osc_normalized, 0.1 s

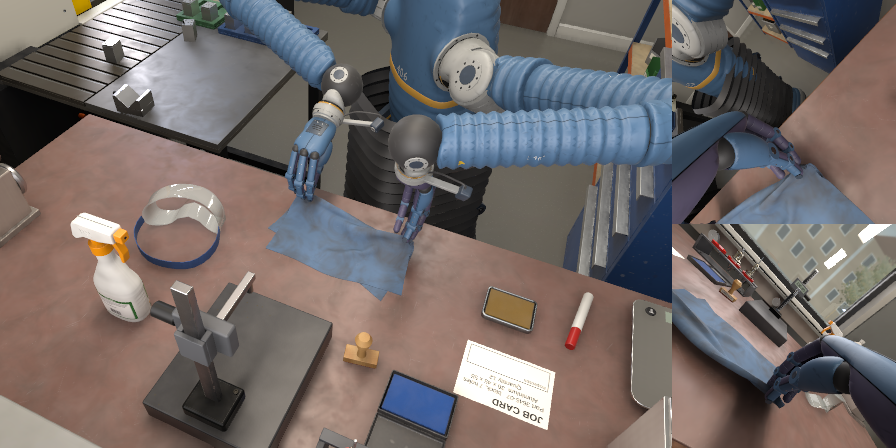R 523 371 49, 30 27 -92, 68 62 40, 0, tips 14 30 144, 22 43 142, 7 43 143, -10 41 138. L 376 538 50, 23 20 -95, 70 64 30, 0, tips 15 -31 144, 22 -43 142, 7 -43 143, -10 -41 138. Camera 782 1090 769, -28 -63 -73, -93 37 4

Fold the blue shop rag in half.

[-0.027, -0.024, -0.033, 0.022, -0.017, 0.001, 0.99, 0.000, 0.000, 0.000, 0.000, 0.000, 0.000, 0.000, 0.000, 0.000, 0.000, 0.000, 0.000, -0.034, -0.022, -0.031, 0.013, -0.013, 0.003, 1.00, 0.000, 0.000, 0.000, 0.000, 0.000, 0.000, 0.000, 0.000, 0.000, 0.000, 0.000, 0.000]
